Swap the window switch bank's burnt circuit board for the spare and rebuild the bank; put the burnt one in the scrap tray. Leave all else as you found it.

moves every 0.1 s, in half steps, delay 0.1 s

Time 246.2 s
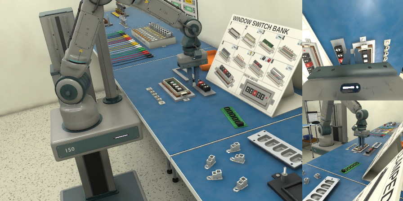C526 R528636548500600502403501475013e454531532

R568502403497508499500
R568502403500508500500
R568502403500508500500
R566506408500506500500
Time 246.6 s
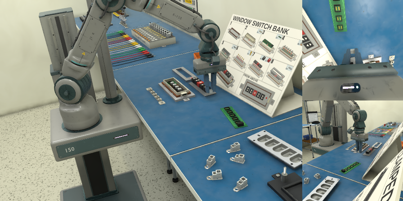C526 R542636529500600501402500481013e463537526

R549520430499504498500
R532536454499504498500
R516534478
R506520494
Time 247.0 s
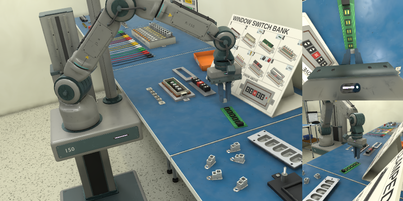C526 R552641516501600501401501484013e472544520

R500508500
hold
hold
hold
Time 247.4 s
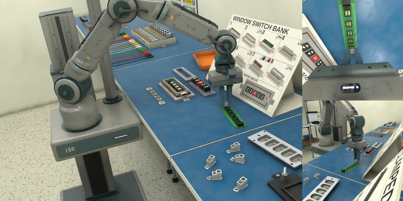C526 R552642516501600501401501484013e473546519

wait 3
R504508499
R508516498
R508520498
R502516499
R500508500
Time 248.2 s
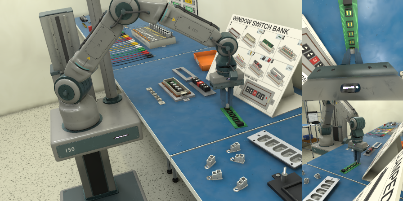C526 R553645516501600501401501484013e475547519

hold
hold
hold
R500500500500500500510
R500500500500500500507
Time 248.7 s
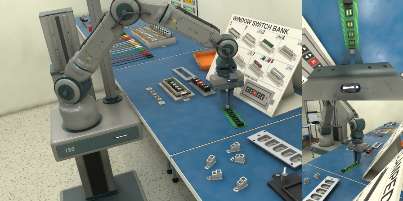C526 R553646516501600501401501484013e475548519

hold
hold
R500492500
R500482500
